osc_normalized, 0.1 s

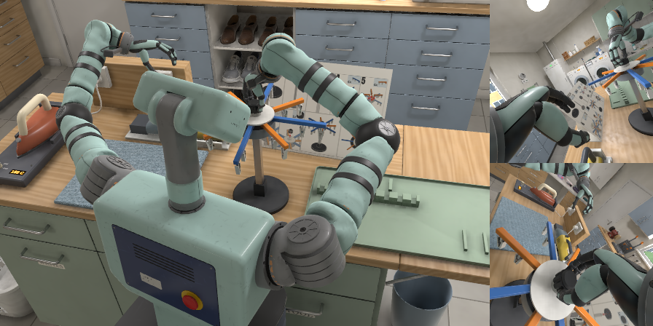R 451 89 1210, -2 -1 -100, 50 86 -2, 30, tips 12 19 104, 20 62 105, 6 61 105. L 516 427 1215, 4 -54 -84, -64 64 -43, 48, tips 13 -9 104, 18 -70 105, 3 -70 105. Base. Camera -454 -434 1879, 65 41 -64, 48 -87 -7

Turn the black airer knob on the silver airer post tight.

[0.000, 0.000, 0.000, -0.003, 0.002, -0.327, 0.61, 0.004, -0.011, 0.006, 0.000, 0.000, 0.000, 0.001, 0.007, 0.005, 0.000, 0.000, 0.000, 0.000, 0.000, 0.000, -0.19, 0.000, 0.000, 0.000, 0.000, 0.000, 0.000, 0.000, 0.000, 0.000, 0.000, 0.000, 0.000]
